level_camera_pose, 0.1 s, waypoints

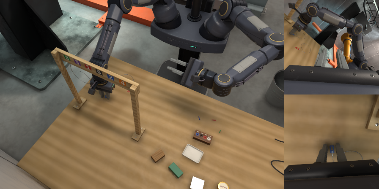R -223 965 634, -2 100 -5, -95 0 30, 22. L 103 712 622, -79 14 60, 35 -71 62, 25. Camera 979, -3 83 55, 100 3 0
R444741409498600495405500530022 L526678406421514560535429562025

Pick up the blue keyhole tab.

R444742408499600495405500530000 L526678405421512560535429561025
